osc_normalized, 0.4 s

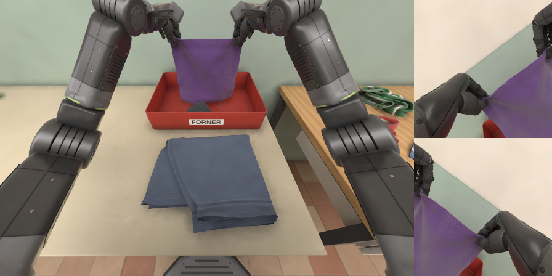R 764 -101 266, 56 18 -81, 79 17 59, 0, tips 16 37 125, 21 52 126, 2 47 125, -13 47 122, -27 49 109. L 764 102 265, 56 -17 -81, -79 17 -59, 0, tips 15 -41 124, 21 -51 126, 4 -49 125, -13 -47 121, -28 -49 109. Base. Head 0 34. Camera 207 0 399, 66 0 -75, 0 -100 0

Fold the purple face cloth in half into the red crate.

[0.004, 0.000, -0.004, 0.000, 0.000, 0.000, 1.00, 0.000, 0.000, 0.000, 0.000, 0.000, 0.000, 0.000, 0.000, 0.000, 0.000, 0.000, 0.000, 0.000, 0.000, 0.000, 0.004, 0.000, -0.003, 0.000, 0.000, 0.000, 0.99, 0.000, 0.000, 0.000, 0.000, 0.000, 0.000, 0.000, 0.000, 0.000, 0.000, 0.000, 0.000, 0.000, 0.000, 0.000, 0.000, 0.000, 0.000, 0.000, 0.000]
